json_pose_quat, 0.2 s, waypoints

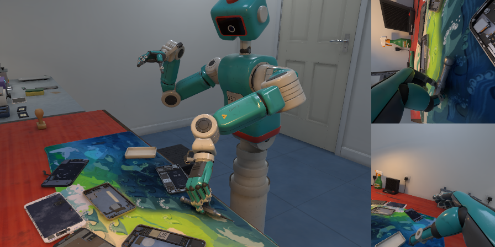R 356 -128 997, 45 66 -60, 88 -21 43, 63, tips 10 -8 81, 14 69 82, 3 70 83, -8 70 80, -19 69 68. L 460 329 765, -15 39 -91, -93 -37 0, 5, tips 10 -20 82, 10 -40 83, 4 -30 43, -6 -28 37, -14 -27 35. Camera 745 728 1108, -49 -81 -31, -85 52 -1
{"right": {"position": [0.356, -0.128, 0.997], "rotation": [0.088, -0.642, -0.622, -0.438], "gripper": 0.063, "thumb": [0.010, -0.008, 0.081], "index": [0.014, 0.069, 0.082], "middle": [0.003, 0.070, 0.083], "ring": [-0.008, 0.070, 0.080], "little": [-0.019, 0.069, 0.068]}, "left": {"position": [0.460, 0.329, 0.765], "rotation": [0.123, -0.809, 0.546, 0.178], "gripper": 0.005, "thumb": [0.010, -0.020, 0.082], "index": [0.010, -0.040, 0.083], "middle": [0.004, -0.030, 0.043], "ring": [-0.006, -0.028, 0.037], "little": [-0.014, -0.027, 0.035]}}

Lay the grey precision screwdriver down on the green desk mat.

{"right": {"rotation": [0.088, -0.642, -0.623, -0.439]}, "left": {"rotation": [0.122, -0.809, 0.547, 0.177], "gripper": 0.000, "thumb": [0.011, -0.030, 0.079], "index": [0.012, -0.030, 0.079]}}
